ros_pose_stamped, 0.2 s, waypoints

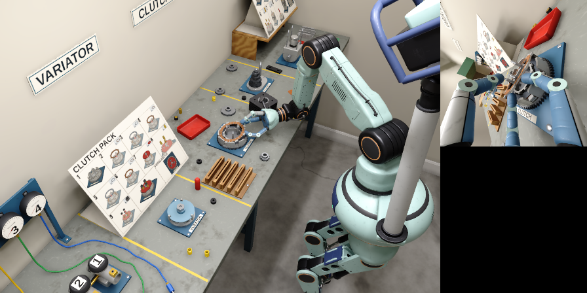R 472 -166 67, 79 61 -12, -9 -8 -99, 36, tips 0 -27 146, 23 10 144, -24 10 145. Base. Camera 191 969 1111, 23 -67 -71, -95 -33 0
pose: {position: {x: 0.4720, y: -0.1657, z: 0.0671}, orientation: {x: -0.672, y: 0.328, z: -0.295, w: 0.595}}
gripper: {position: 0.0364}
thumb: {thumb_x: 0.0000, thumb_y: -0.0274, thumb_z: 0.1464}
index: {index_x: 0.0230, index_y: 0.0103, index_z: 0.1444}
middle: {middle_x: -0.0239, middle_y: 0.0101, middle_z: 0.1449}
base: {forward: 0.0000, left: 0.0000, turn_left: 0.000}

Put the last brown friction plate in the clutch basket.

pose: {position: {x: 0.4727, y: -0.1651, z: 0.0650}, orientation: {x: -0.672, y: 0.328, z: -0.294, w: 0.595}}
gripper: {position: 0.0521}
thumb: {thumb_x: 0.0000, thumb_y: -0.0267, thumb_z: 0.1466}
index: {index_x: 0.0317, index_y: 0.0190, index_z: 0.1458}
middle: {middle_x: -0.0326, middle_y: 0.0200, middle_z: 0.1459}
